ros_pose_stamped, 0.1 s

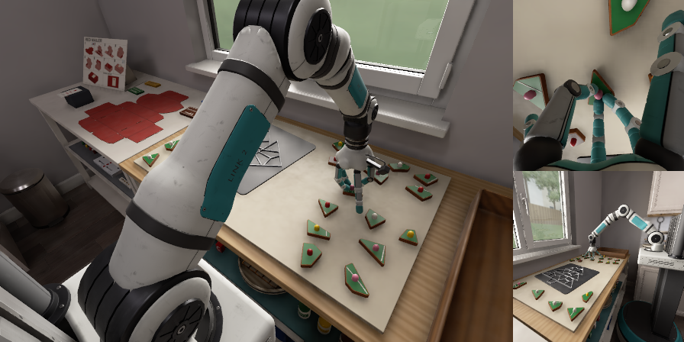R 668 -17 40, 2 -8 -100, -27 96 -8, 14, tips 0 -15 146, 111 -36 131, 9 12 146, -8 12 146, -111 -36 131. Base. Camera 44 -211 613, 56 53 -63, 64 -76 -7
pose: {position: {x: 0.6680, y: -0.0167, z: 0.0399}, orientation: {x: -0.136, y: 0.990, z: -0.040, w: 0.004}}
gripper: {position: 0.0138}
thumb: {thumb_x: 0.0000, thumb_y: -0.0149, thumb_z: 0.1464}
index: {index_x: 0.1106, index_y: -0.0361, index_z: 0.1311}
middle: {middle_x: 0.0088, middle_y: 0.0122, middle_z: 0.1463}
ring: {ring_x: -0.0084, ring_y: 0.0120, ring_z: 0.1463}
little: {little_x: -0.1106, little_y: -0.0361, little_z: 0.1310}
base: {forward: 0.0000, left: 0.0000, turn_left: 0.000}

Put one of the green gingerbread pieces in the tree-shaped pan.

pose: {position: {x: 0.6678, y: -0.0174, z: 0.0381}, orientation: {x: -0.136, y: 0.990, z: -0.040, w: 0.003}}
gripper: {position: 0.0107}
thumb: {thumb_x: 0.0000, thumb_y: -0.0180, thumb_z: 0.1463}
index: {index_x: 0.1126, index_y: -0.0369, index_z: 0.1293}
middle: {middle_x: 0.0068, middle_y: 0.0082, middle_z: 0.1463}
ring: {ring_x: -0.0064, ring_y: 0.0080, ring_z: 0.1463}
little: {little_x: -0.1125, little_y: -0.0368, little_z: 0.1292}
base: {forward: -0.0002, left: 0.0002, turn_left: 0.000}
